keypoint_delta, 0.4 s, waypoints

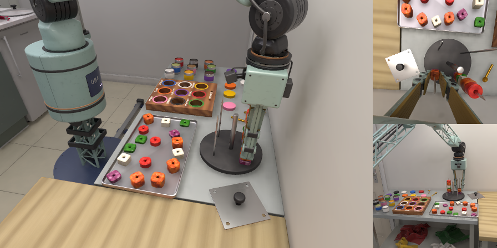R 174 432 488, 0 100 0, 26 0 97, 31. Camera 1365, 1 59 81, 100 -1 0

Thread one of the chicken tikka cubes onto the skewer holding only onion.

R500507500497500489503500511
